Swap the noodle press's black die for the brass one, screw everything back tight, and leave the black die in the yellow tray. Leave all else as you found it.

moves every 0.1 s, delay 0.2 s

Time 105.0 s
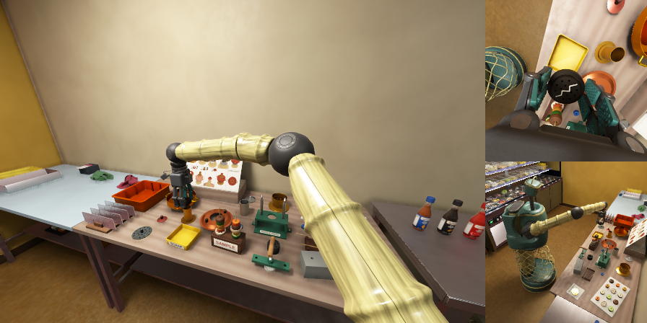C519 R426609413500600499522501598060e528531352

R488547498501505501500e489524508
R496549499500505501500e494522507
R500547499500504500500e496522507
R501536500500503500500
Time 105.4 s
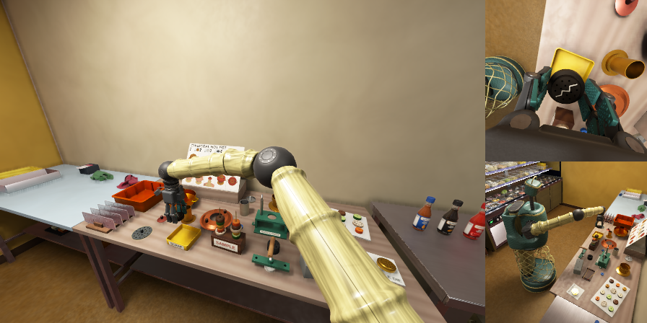C519 R419627412500600500529500596060e522539353

R501523500500503500500
R501511500
R500504499501501500500
R500501500
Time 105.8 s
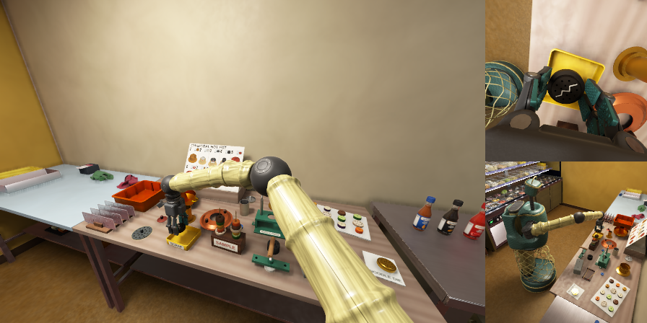C519 R419642412500600499534500594060e520547356

hold
hold
hold
hold
hold
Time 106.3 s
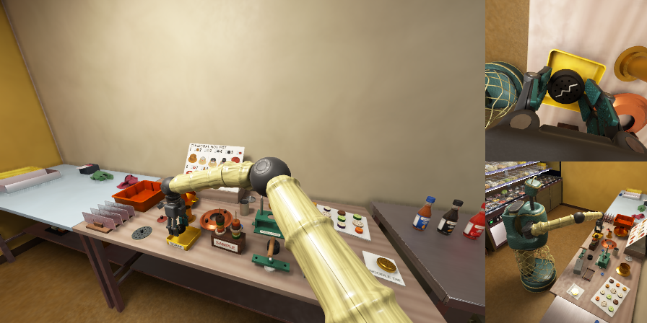C519 R419643412500600500534500594060e519547356

hold
R501498499
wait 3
R507505503
R513511505
R512518504
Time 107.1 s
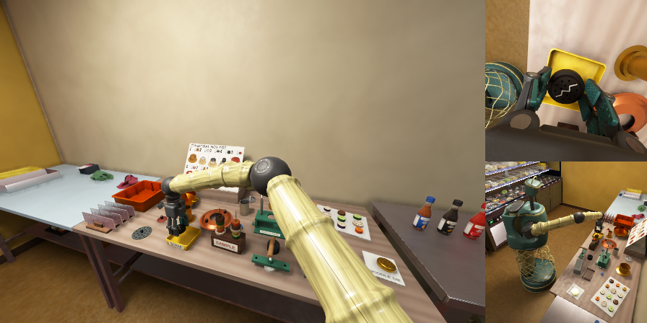C519 R420643412500600500534500594060e520547356

R506522502
R502520500500501500500e502513504
R500515500
R501510500500500500500
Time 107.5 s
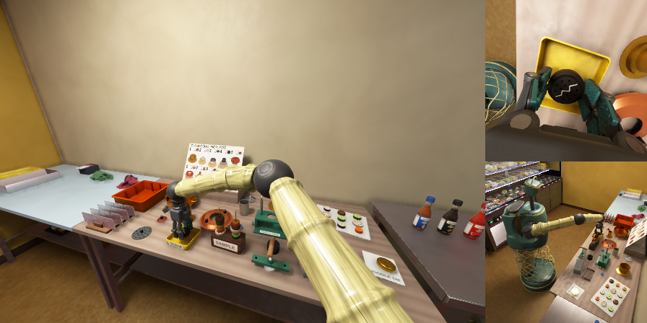C519 R424651414500600500534500594060e522550357

R500507499
hold
R500500500
hold
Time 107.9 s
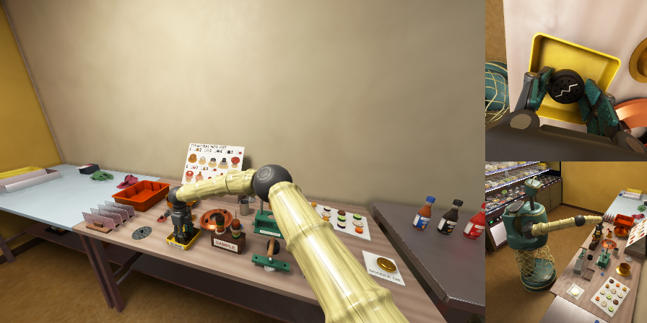C519 R424657414500600500535500594060e522554358

hold
R500501500500500500510
R500501500500500500509
hold
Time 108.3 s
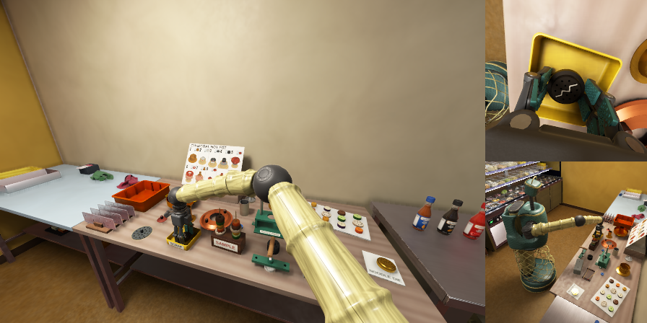C519 R424657414500600500535500594060e522554358

hold
hold
hold
R500487499
